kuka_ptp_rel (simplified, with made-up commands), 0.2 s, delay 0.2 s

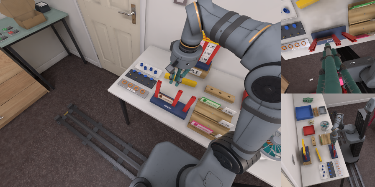R joints 12 -73 13 80 -34 102 -2, 394 260 222, 5 0 -100, 51 -86 3, 20. Torso joints 649. Base. Camera -2 208 669, 46 29 -84, 54 -84 0

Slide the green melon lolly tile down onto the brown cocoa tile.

PTP_REL {A1 6.89, A2 -2.66, A3 -2.67, A4 8.61, A5 1.63, A6 -11.25, A7 1.88}
GRIP(29.7)
